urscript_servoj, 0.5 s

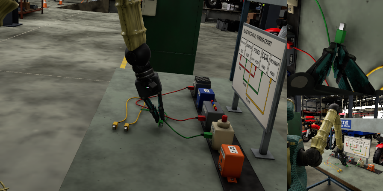R joints 146 13 -19 128 48 10 61, 608 -478 47, 30 -27 -91, -67 62 -41, 7. Torso joints 585. Camera -160 -1254 477, 63 71 -32, 77 -64 9
servoj([2.5402, 0.2196, -0.3252, 2.2256, 0.8385, 0.1747, 1.0680])
rq_move(240)
set_torso([0.585])

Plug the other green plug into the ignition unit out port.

servoj([2.5481, 0.2002, -0.3363, 2.2263, 0.8472, 0.1539, 1.0663])
rq_move(255)
